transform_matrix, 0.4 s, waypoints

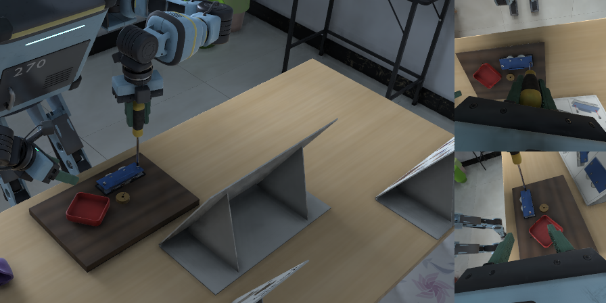R 452 -179 925, 0 70 -71, 100 0 0, 70. L 453 37 973, 0 -1 -100, 34 94 -1, 29. Base. Camera 1439 -730 1895, -52 58 -63, 70 71 8
right matrix: -0.001 1.000 0.003 0.452 0.715 -0.001 0.699 -0.179 0.699 0.003 -0.715 0.925; gripper: 0.070
left matrix: -0.942 0.336 -0.003 0.453 0.336 0.942 -0.010 0.037 -0.001 -0.010 -1.000 0.973; gripper: 0.029
base: 0.000 0.000 0.000

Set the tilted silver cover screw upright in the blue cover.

right matrix: -0.001 1.000 0.002 0.453 0.715 -0.001 0.699 -0.179 0.699 0.002 -0.715 0.925
left matrix: -0.667 0.745 -0.001 0.453 0.745 0.667 -0.014 0.037 -0.010 -0.010 -1.000 0.978; gripper: 0.000
